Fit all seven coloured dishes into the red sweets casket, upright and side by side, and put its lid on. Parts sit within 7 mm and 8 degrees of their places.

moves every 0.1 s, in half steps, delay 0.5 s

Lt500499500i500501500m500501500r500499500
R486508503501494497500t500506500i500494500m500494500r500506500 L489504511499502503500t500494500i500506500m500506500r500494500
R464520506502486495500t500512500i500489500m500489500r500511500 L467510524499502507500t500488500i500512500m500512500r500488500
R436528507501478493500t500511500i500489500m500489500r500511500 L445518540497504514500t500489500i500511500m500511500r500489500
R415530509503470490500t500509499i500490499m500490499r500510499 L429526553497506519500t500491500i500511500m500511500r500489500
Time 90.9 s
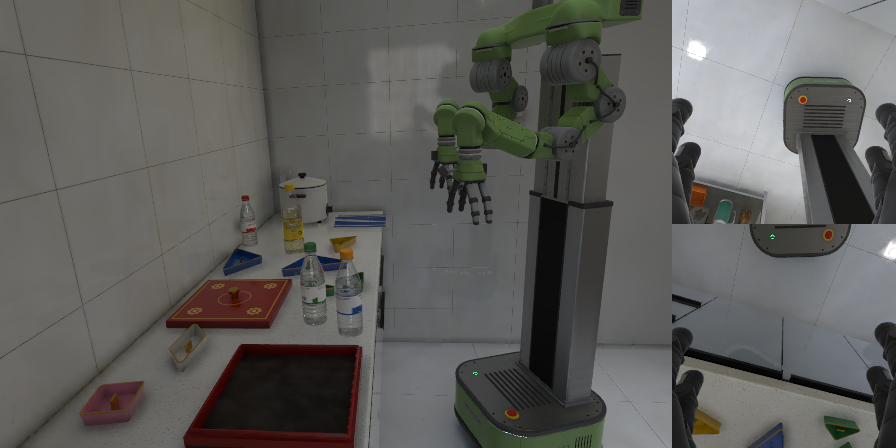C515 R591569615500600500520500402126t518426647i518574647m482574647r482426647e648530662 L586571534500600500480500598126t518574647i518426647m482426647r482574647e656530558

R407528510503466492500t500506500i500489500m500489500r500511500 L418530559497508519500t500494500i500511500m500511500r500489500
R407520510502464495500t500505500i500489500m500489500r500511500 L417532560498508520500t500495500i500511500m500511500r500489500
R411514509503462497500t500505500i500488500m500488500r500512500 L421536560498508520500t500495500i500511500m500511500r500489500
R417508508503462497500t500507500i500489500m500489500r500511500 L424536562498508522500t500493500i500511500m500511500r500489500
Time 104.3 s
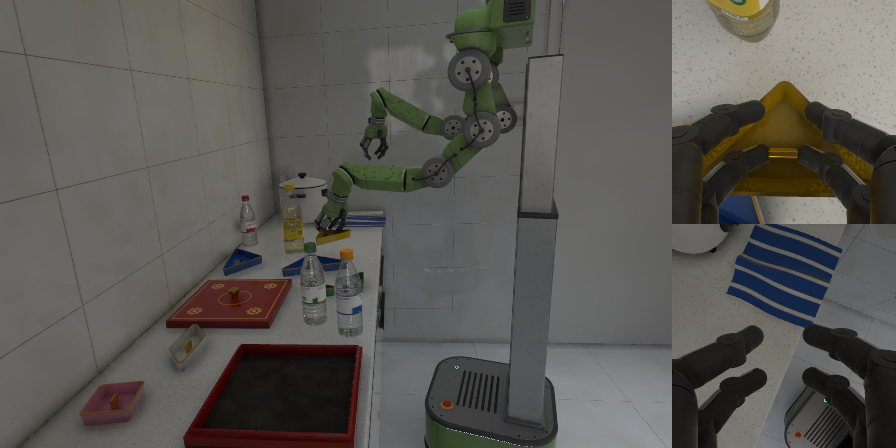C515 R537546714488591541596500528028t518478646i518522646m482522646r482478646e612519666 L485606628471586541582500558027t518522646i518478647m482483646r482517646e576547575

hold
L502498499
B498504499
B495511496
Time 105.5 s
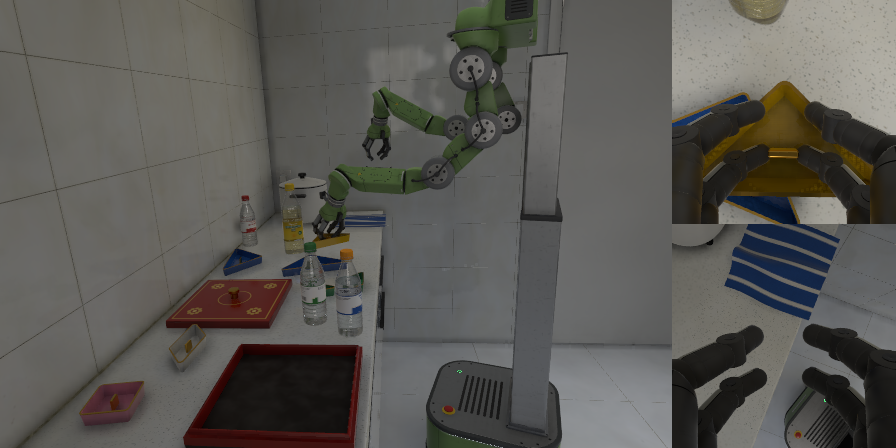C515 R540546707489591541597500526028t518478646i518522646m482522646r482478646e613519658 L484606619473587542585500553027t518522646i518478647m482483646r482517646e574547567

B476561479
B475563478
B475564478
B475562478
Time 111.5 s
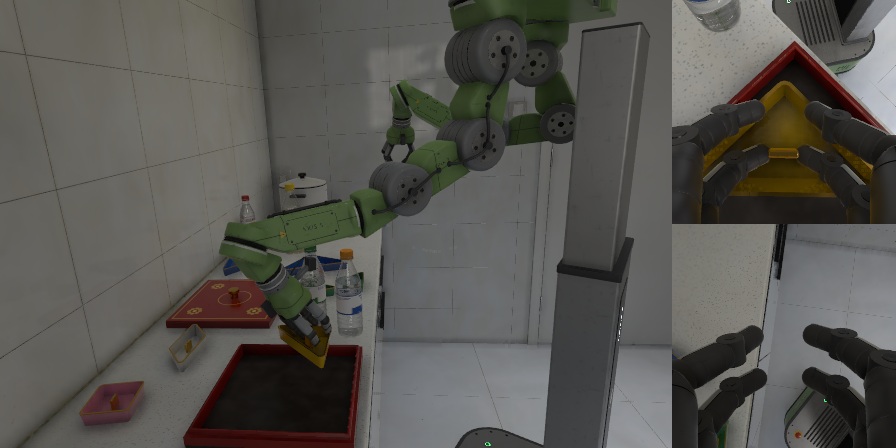C515 R551546623499591542600500503028t518478646i518522646m482522646r482478646e612519557 L481606445540586531562500421027t518522646i518478647m482483646r482517646e527535451

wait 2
L523504508
Re498502501 L542512517499500503500e542510517
L548516521
L540512518
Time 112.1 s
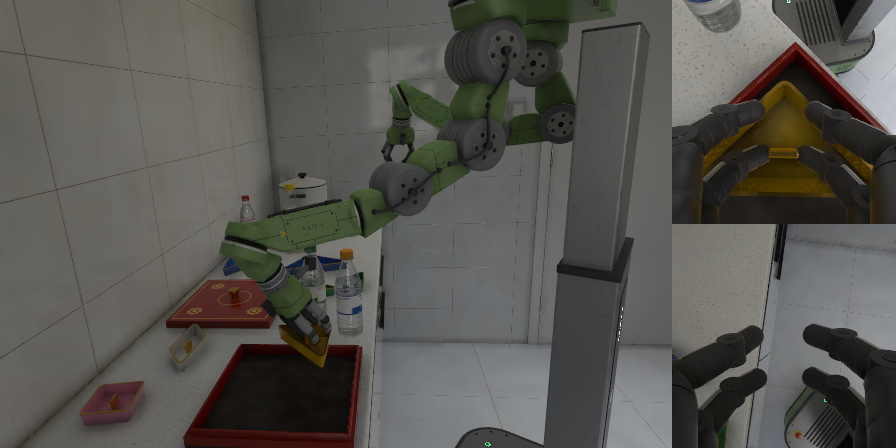C515 R551546623499591542600500503028t518478646i518522646m482522646r482478646e612519557 L481606446540587531562500421027t518522646i518478647m482483646r482517646e527535451

L533514512
L523514510
L516516507
L510518504
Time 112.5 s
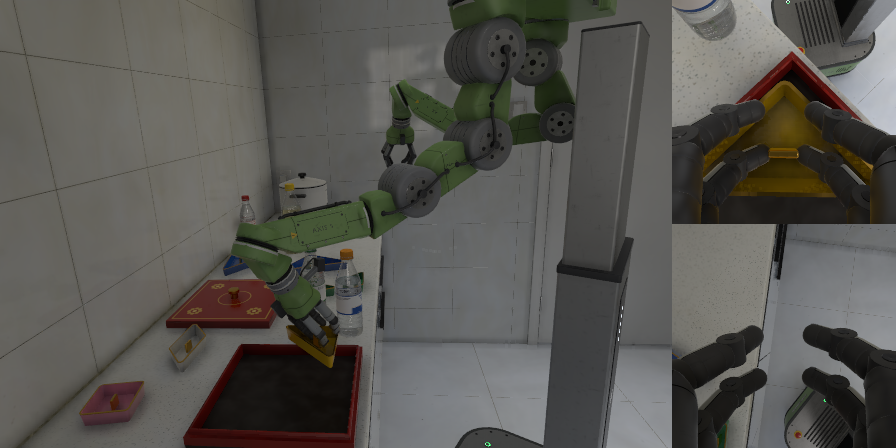C515 R551546623499591542600500503028t518478646i518522646m482522646r482478646e612520557 L486608448539587530562500421027t518522646i518478647m482483646r482517646e532537453

L507524501
L504530498498500501500
L502532499
L501526502
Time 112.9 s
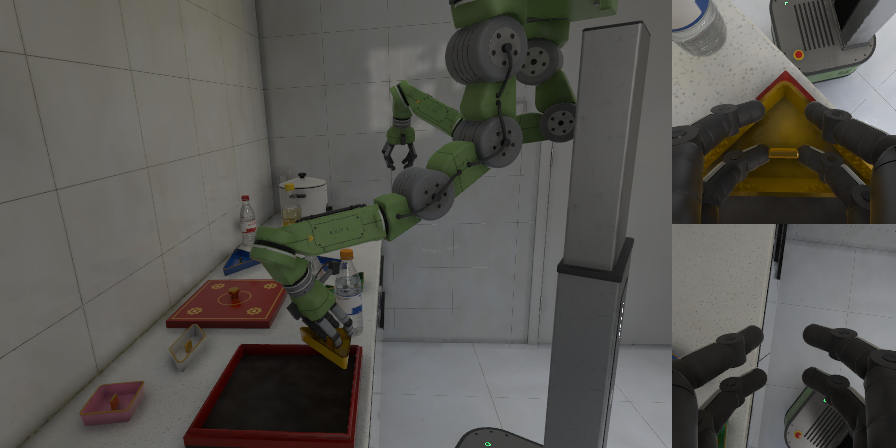C515 R551546623499591542600500503028t518478646i518522646m482522646r482478646e612520557 L492611450539587530562500421027t518522646i518478647m482483646r482517646e539539455

L503520501
L502512499
hold
L504500500
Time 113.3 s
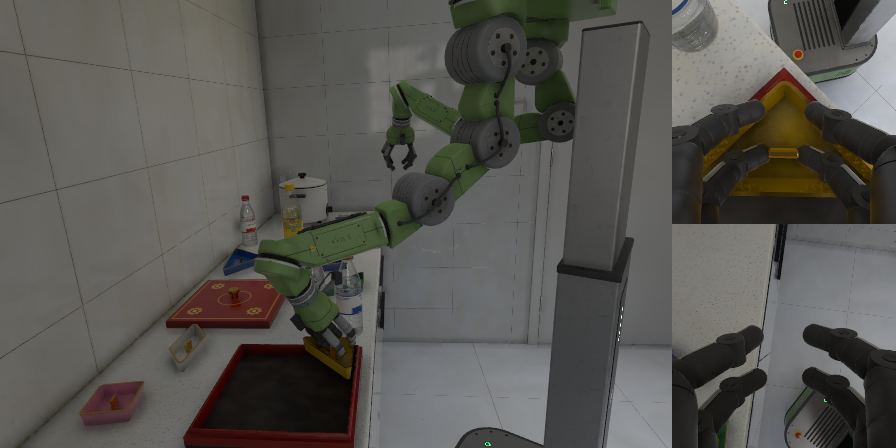C515 R551546623499591542600500503028t518478646i518522646m482522646r482478646e612520557 L493617450539587530562500421027t518522646i518478647m482483646r482517646e539542455

hold
hold
L503498501m500492500r500508500
Lm500490499r500510499
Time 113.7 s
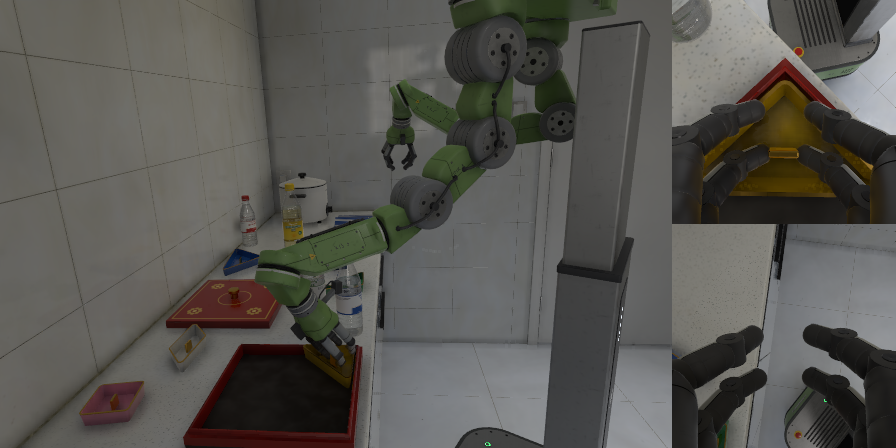C515 R551546623499591542600500503028t518478646i518522646m482522646r482478646e612520557 L493622451539587530562500421027t518521646i518478647m482483646r482517646e538544455

Lm500490499r500510499
Lm500495500r500505500
Lm500502501r500498501
Lm500504501r500496501
hold
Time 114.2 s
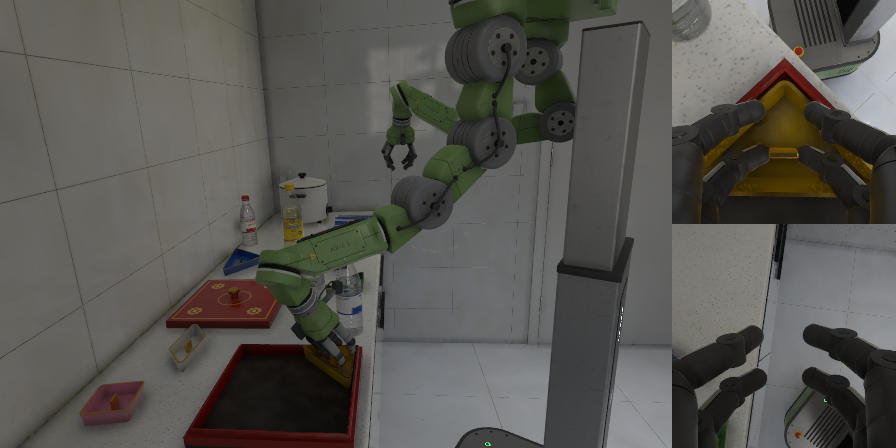C515 R551546623499591542600500503028t518478646i518522646m482522646r482478646e612520557 L493622451539587530562499421027t518521646i518478647m482482646r482518646e538544455

hold
Lm500501500r500499500
Lm500501500r500499500
hold
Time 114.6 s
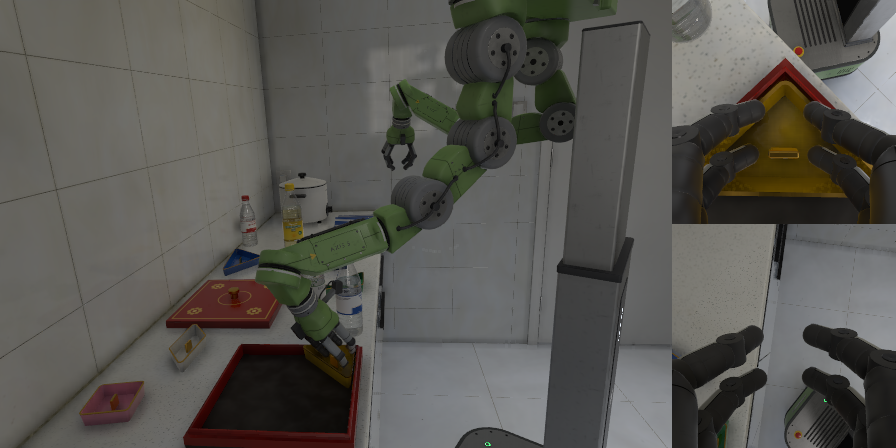C515 R551546623499591542600500503028t518478646i518522646m482522646r482478646e612520557 L493622451539587530562500421027t518521646i518478647m482474645r482526646e538544455

hold
L504474500501502502500
L503450501499506503500
L495440504496516506500
L489440511493528509500
L479444517494534511500m500500501
L470452521494536511500r500501501
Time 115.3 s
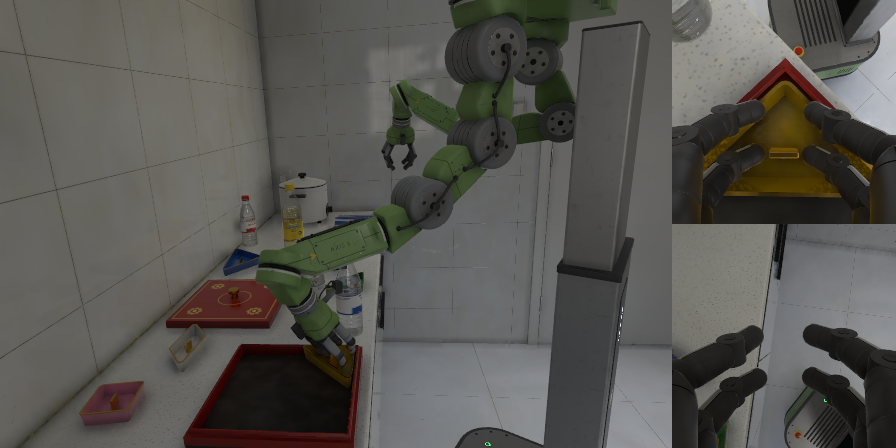C515 R551546623499591542600500503028t518478646i518522646m482522646r482478646e612520557 L493622451539587530562500421027t518521646i518478647m482478646r482522646e538544455

L462458522496536510500
L460460523496536510500
L459462526497536510500
L460464529497536510500
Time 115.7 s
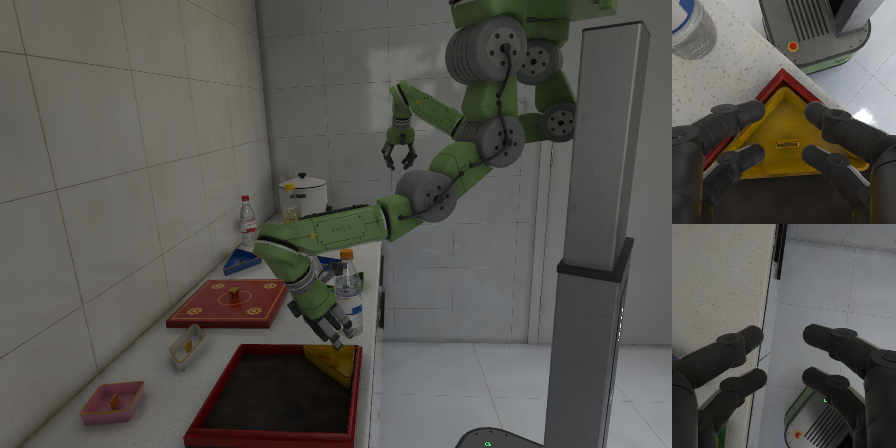C515 R551546623499591542600500503028t518478646i518522646m482522646r482478646e612520557 L491610451537590523552500415027t518522646i518478647m482478646r482522646e541540458

L461462531499536509500
L462462533499536509500
L461464536501536508500
L459466538501536508500
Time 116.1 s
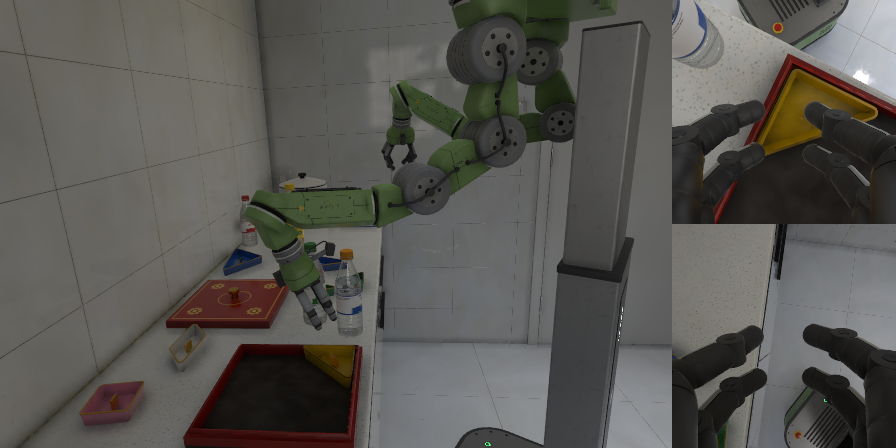C515 R551546623499591542600500503028t518478646i518522646m482522646r482478646e611520557 L483601456534594509527500404027t518522646i518478647m482478647r482523647e539538461

L461466542501536508500
L463466546500536506500
L463468547502536506500
L462470550502536506500
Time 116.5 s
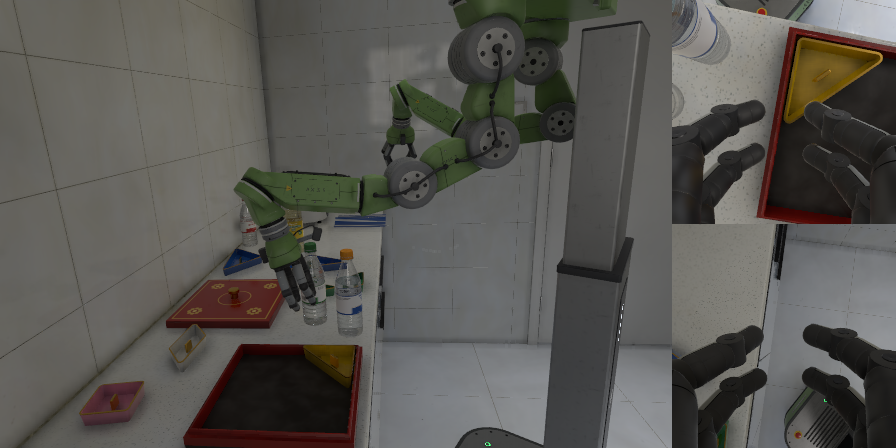C515 R551546623499591542600500503028t518478646i518522646m482522646r482478646e612520557 L474593462529596499500499400027t518522646i518478647m482478647r482523647e534535465

L463472552502536506500
L464472554502538506500
L464472556502538504500
L466474555503536503500
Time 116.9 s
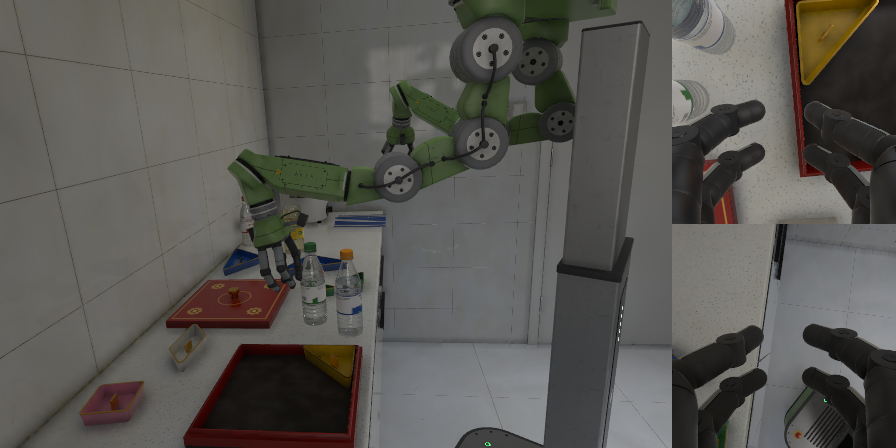C515 R551546623499591542600500503028t518478646i518522646m482522646r482478646e612520557 L465587471523597493473499404027t518522646i518478647m482478647r482523647e528532470

L466478553504536505500
L465480551504536505500
L466480549503536503500
L468480543503536503500
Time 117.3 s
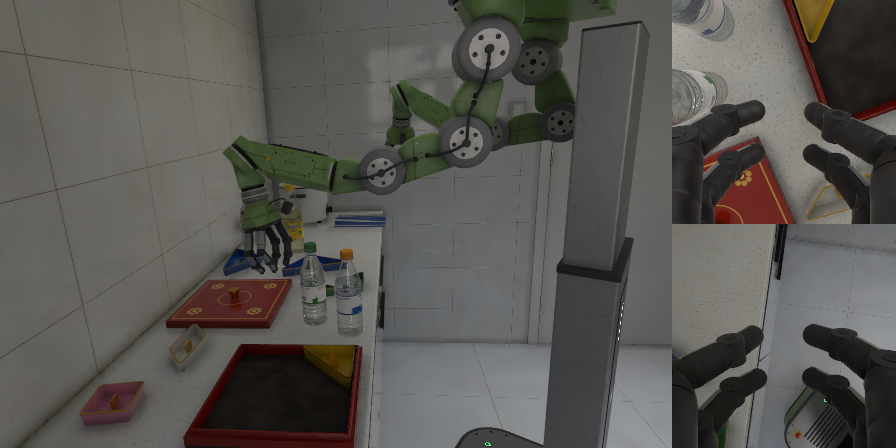C515 R551546623499591542600500503028t518478646i518522646m482522646r482478646e612520557 L456581483517598489448500415027t518522646i518478647m482478647r482523647e521529475

L473484539504538505500
L477486533504538505500
L482486529503536503500
L487488527503536501500
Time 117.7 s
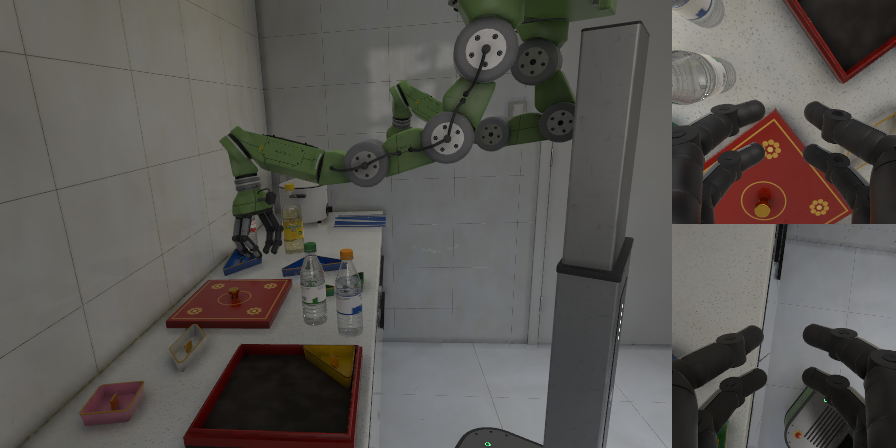C515 R551546623499591542600500503028t518478646i518522646m482522646r482478646e612520557 L448576494512598487426500432027t518522646i518478647m482478647r482523647e515525482

L502490532501536502500
L515492537501538502500
L529496544501538502500
L544498549498536501500
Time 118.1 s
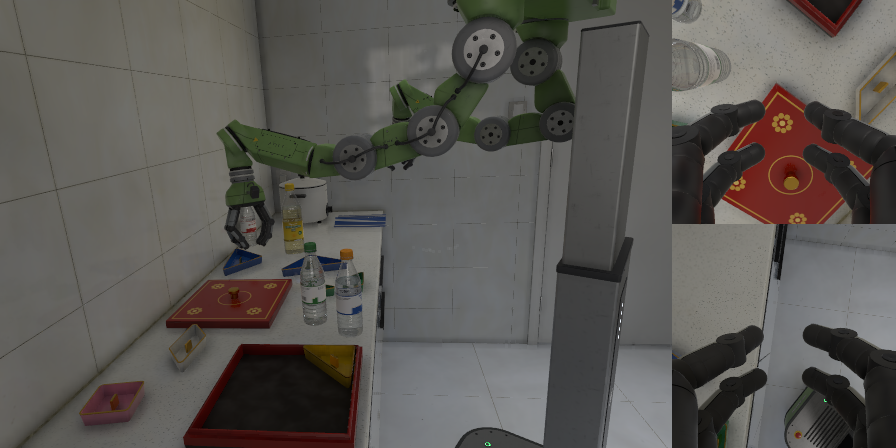C515 R551546623499591542600500503028t518478646i518522646m482522646r482478646e612520557 L441573503507599487410500456027t518522646i518478647m482478647r482523647e510522487

L554500553496536500500
L561502559496536500500
L568504565496536500500
L571506568494536500500
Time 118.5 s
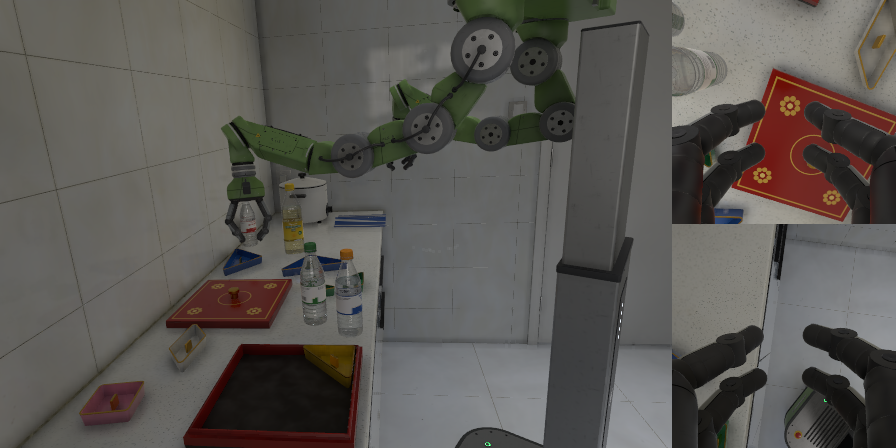C515 R551546623499591542600500503028t518478646i518522646m482522646r482478646e612520557 L441571510502599486402500482027t518522646i518478647m482478647r482523647e510522490

L575506571492536501500
L575506571490534502500
L564504562492530501500
L553504550494524500500
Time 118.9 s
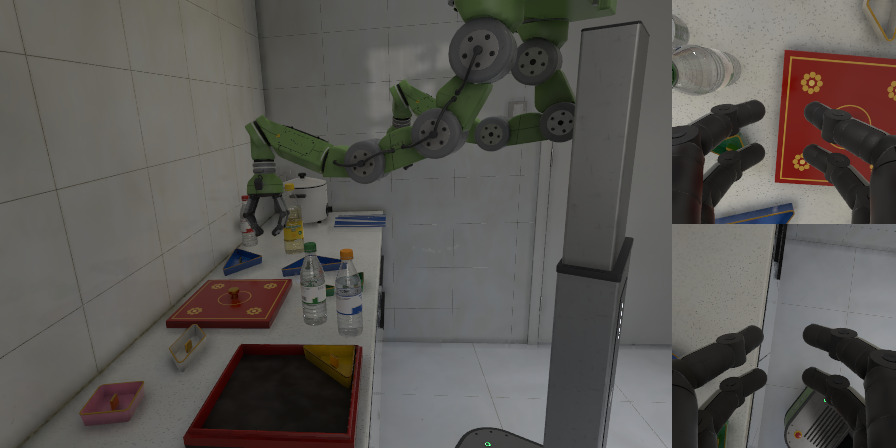C515 R551546623499591542600500503028t518478646i518522646m482522646r482478646e612520557 L451572522498599484400499510027t518522646i518478647m482478647r482523647e519527495

L538504534496516502500
L523502519498510501500
L512500508
hold
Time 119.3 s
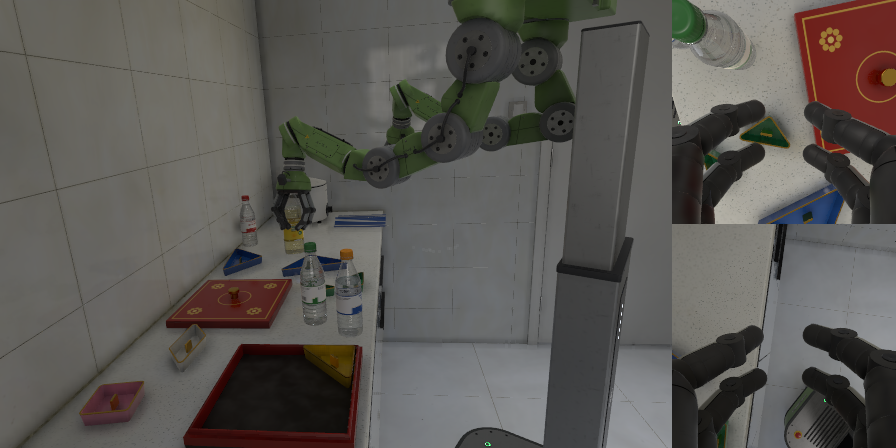C515 R551546623499591542600500503028t518478646i518522646m482522646r482478646e612520557 L467573537491597479407499536027t518522646i518478647m482478647r482523647e529531501

hold
hold
hold
hold
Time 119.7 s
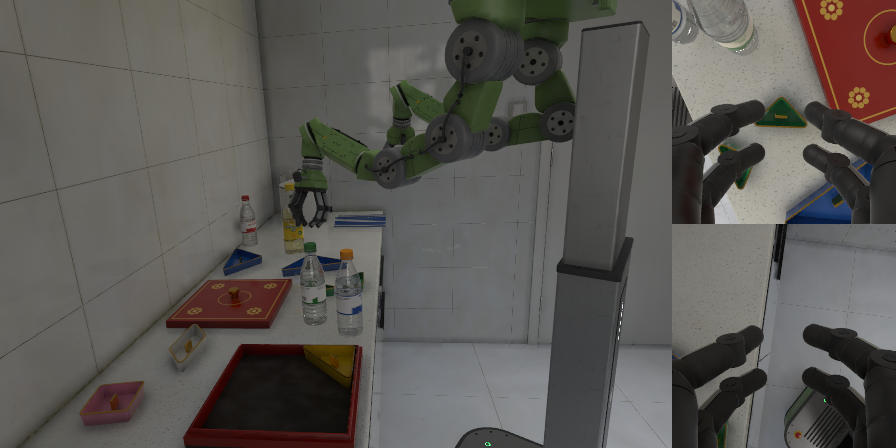C515 R551546623499591542600500503028t518478646i518522646m482522646r482478646e612520557 L475574545487597477412499548027t518522646i518478647m482478647r482523647e535533505

L501498497
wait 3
R501502497 L501500497
R501512497e499510503 L501510497e499506503
R502526499e501520502 L502524499e501516502
R502528499e499524503 L504528498e499522503
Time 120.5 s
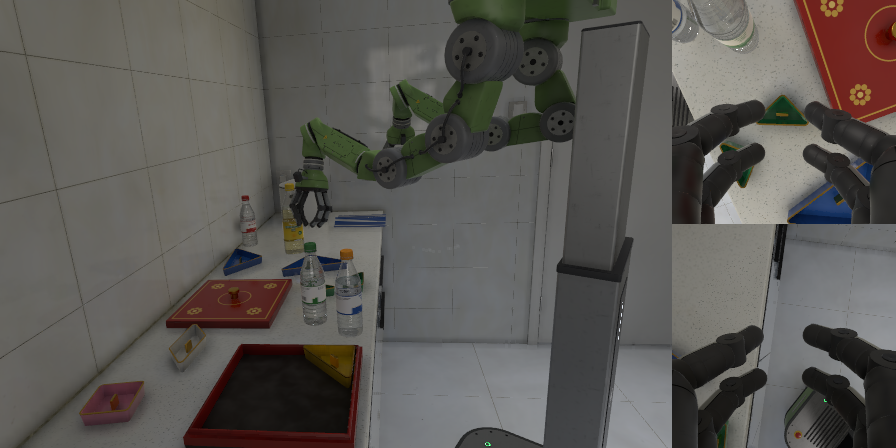C515 R551546623499591542600500503028t518478646i518522646m482522646r482478646e612520557 L475574545487597478413500549027t518522646i518478647m482478647r482523647e535533505

R502524499e499524503 L502524499e499522503
R501520497e499522503 L502522499e499522503
R503520497e499522503 L501522497e499522503
R504518498e497522503 L503518497e499520503
R502520499e497522503 L503518497e499520503
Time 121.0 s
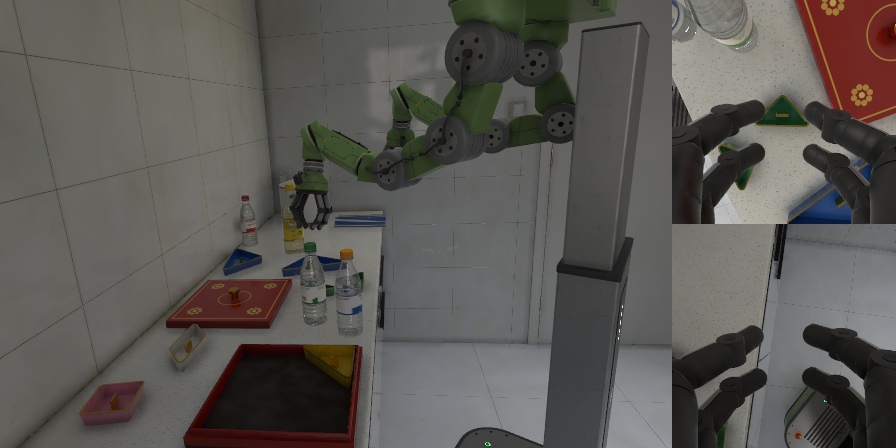C515 R551549623499591542600500503028t518478646i518522646m482522646r482478646e612522557 L475577545487597478413500549027t518522646i518478647m482478647r482523647e535534505

R501520497e497520503 L502520499e497520503
R501520497e499520503 L502520499e497520503
R502518499e499520503 L501518497e497518503
R502518499e497520503 L501518497e499518503
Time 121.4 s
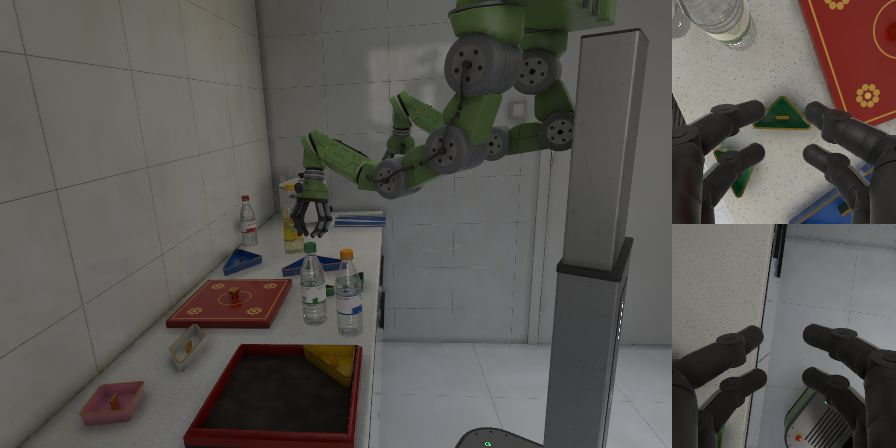C515 R551554623499591542600500503028t518478646i518522646m482522646r482478646e612527557 L475582545487597478413500549027t518522646i518478647m482478647r482523647e535539504

R504518498e499520503 L502518499e499518503
R503518497e499520503 L504518498e499520503
R501518497e497520503 L503518497e497520503
R501518497e497520503 L501518497e497520503
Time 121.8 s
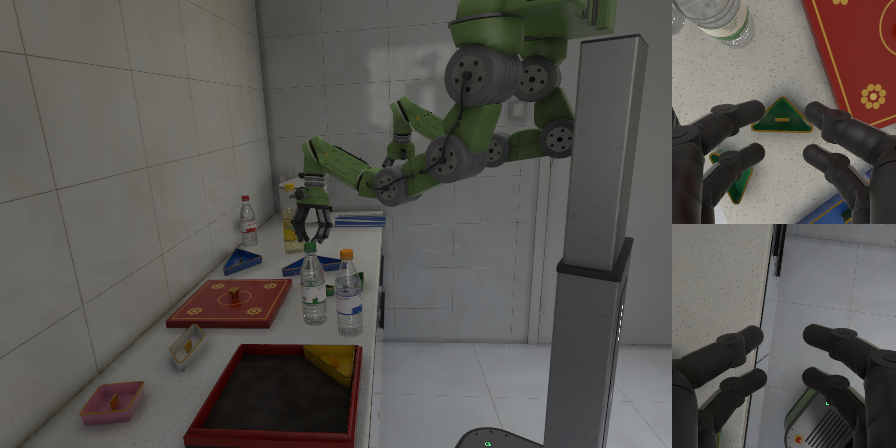C515 R551559623499591542600500503028t518478646i518522646m482522646r482478646e612531557 L475587545487597478413500549027t518522646i518478647m482478647r482523647e535544504

R502520499e497520503 L500518500e497520503
R502522499e499522503 L502520499e497520503
R502520499e499522503 L502520499e499520503
R501520497e499522503 L501522497e499520503
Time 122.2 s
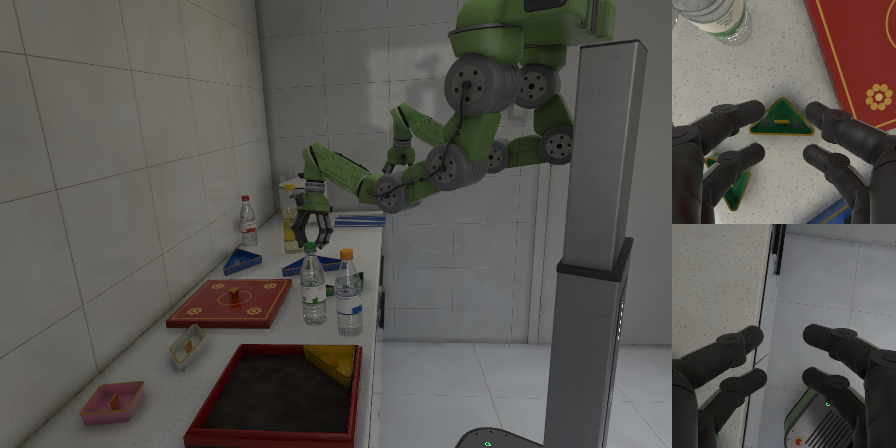C515 R552563623499591542600500503028t518478646i518522646m482522646r482478646e612536557 L475591545487597478413500549027t518522646i518478647m482478647r482523647e535548504

R501518497e499520503 L501518497e499520503
R501520497e499520503 L503518497e499520503
R502520499e499520503 L502518499e499518503
R504516498e497518503 L502516499e497518503
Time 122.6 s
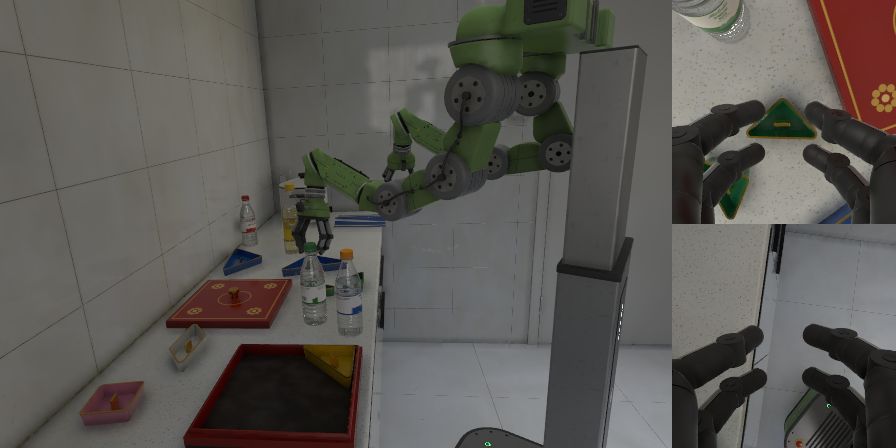C515 R551568623499591542600500503028t518478646i518522646m482522646r482478646e612540557 L475596545487597478413500549027t518522646i518478647m482478647r482523647e535553505

R502518499e499520503 L502518499e499520503
R501520497e497520503 L502520499e499520503
R501518497e497520503 L501518497e499518503
R502514499e497518503 L501514497e499516503
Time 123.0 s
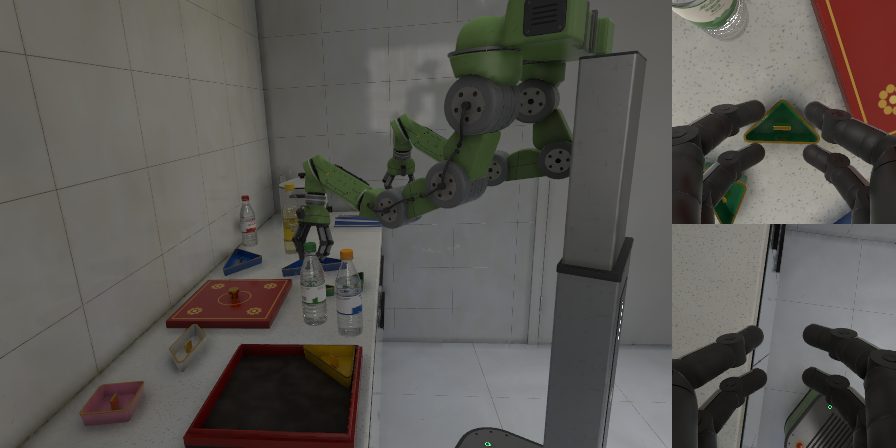C515 R551572623499591542600500503028t518478646i518522646m482522646r482478646e612545557 L475600545487597478413500549027t518522646i518478647m482478647r482523647e535557504

R502508499e497514503 L503508497e497514503
Re497508503 Le497508503
L502498499
hold
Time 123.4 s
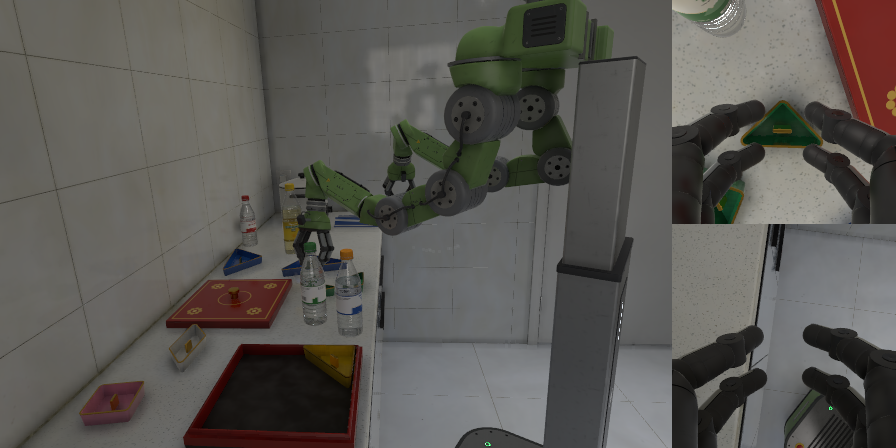C515 R551577623499591542600500503028t518478646i518522646m482522646r482478646e612549557 L475605545487597478413500549027t518522646i518478647m482478647r482523647e535562505

hold
L502524499
L503550501
L504560500498502501500
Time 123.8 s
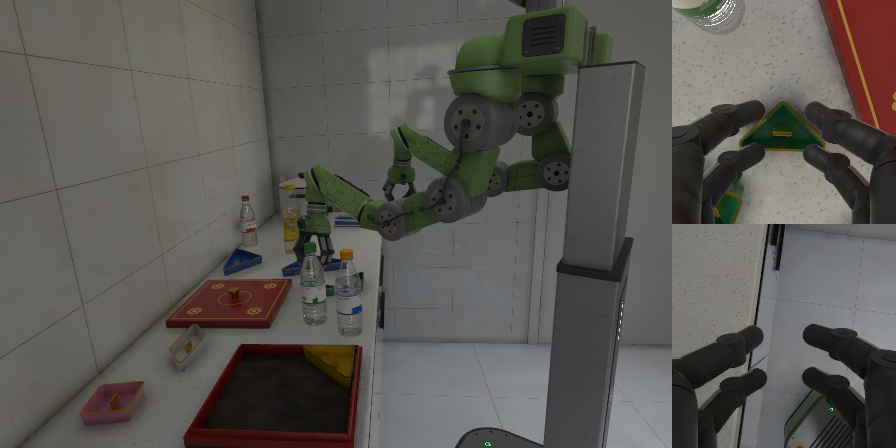C515 R551579623499591542600500503028t518478646i518522646m482522646r482478646e612552557 L475607545487597478413500549027t518522646i518478647m482478647r482523647e535565505

L504558500
L502548499
L501536497
L503524497
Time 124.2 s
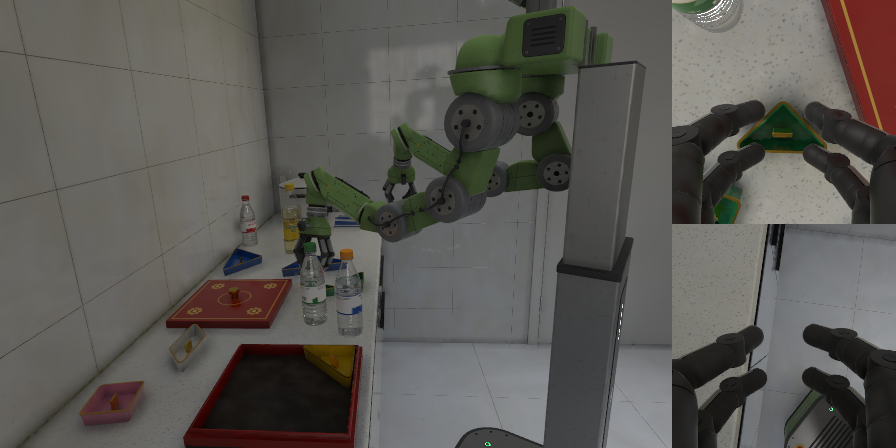C515 R551578623499591542600500503028t518478646i518522646m482522646r482478646e612552557 L475610545487597477413500549027t518522646i518478647m482478647r482523647e535566505

L504516498
hold
Lm500499500r500500499
Lm500498500
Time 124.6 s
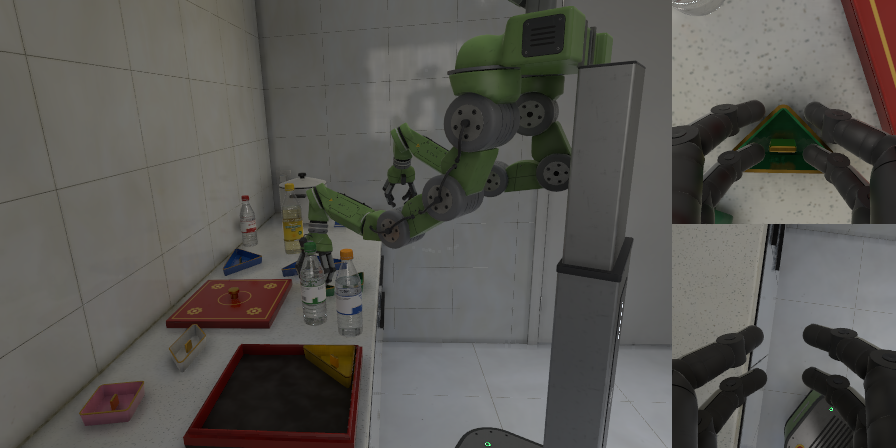C515 R551579623499591542600500503028t518478646i518522646m482522646r482478646e612552557 L476622546487596476413500549027t518522646i518478647m482478647r482523647e536570504

Lm500499500
Lm500499500
L500498496502500499500r500500501
hold
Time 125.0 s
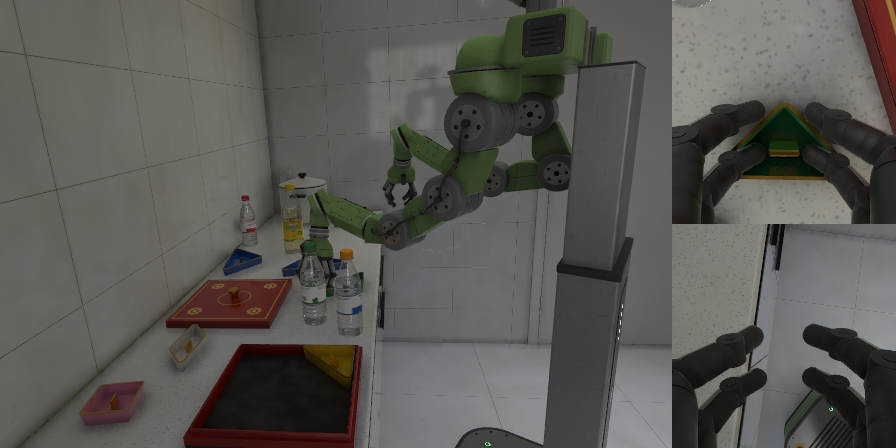C515 R551579623499591542600500503028t518478646i518522646m482522646r482478646e612552557 L476625546487596477413500549027t518522646i518478647m482478647r482523646e536571504

L498500496
hold
L501498497
Lr500501500
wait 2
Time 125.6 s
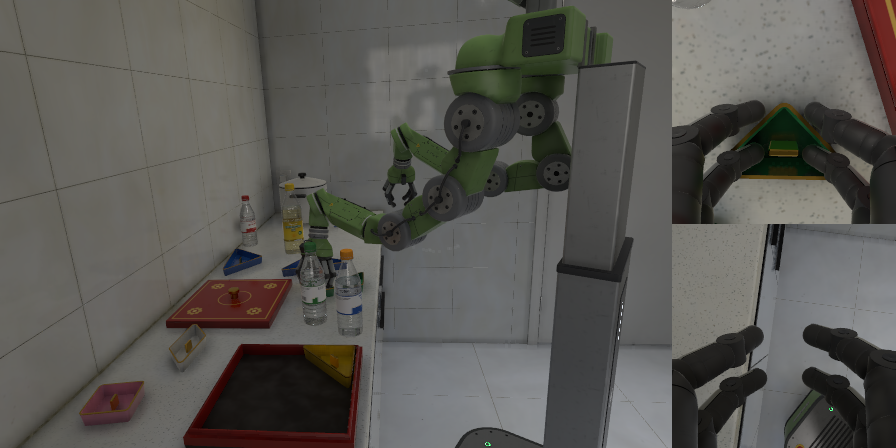C515 R551579623499591542600500503028t518478646i518522646m482522646r482478646e612552557 L476625545487597478413500549027t518522646i518478647m482477647r482523647e536571503

Lm500511499r500487498
Lm500517494r500483494
Lm500517494r500483494
Lm500517493r500483493
Lm500517493r500483493
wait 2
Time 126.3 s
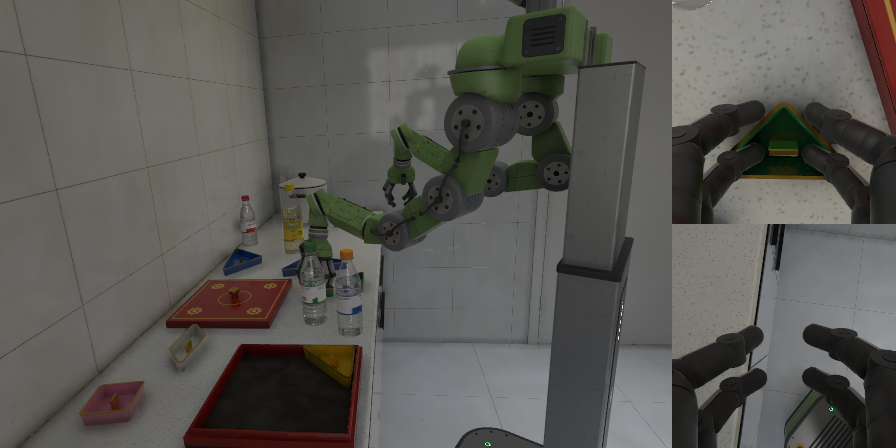C515 R551579623499591542600500503028t518478646i518522646m482522646r482478646e612552557 L475625545487597478413500549027t518522646i518478647m482479647r482521647e536571503

hold
hold
L502472499
L499442498
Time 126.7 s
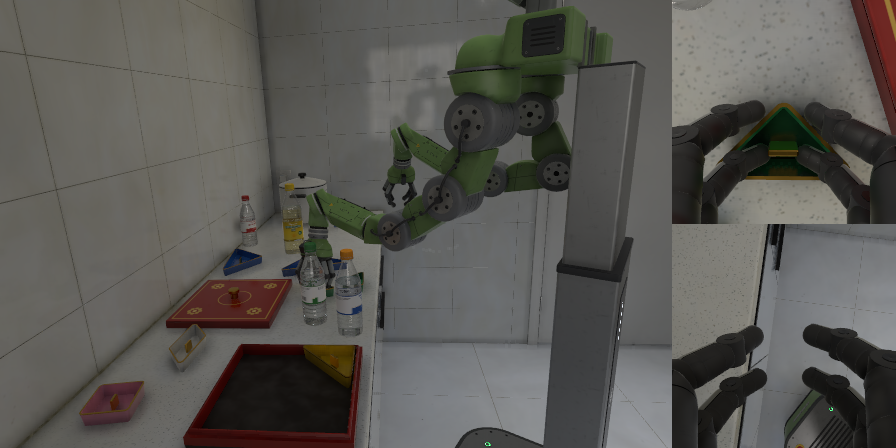C515 R551579623499591542600500503028t518478646i518522646m482522646r482478646e612552557 L475625545487597477413500549027t518522646i518478647m482482646r482517646e536571503

L487420490500496500500
L470416480500492500500
L442440465500490500500
L419472451499488498500
L412492439499486498500
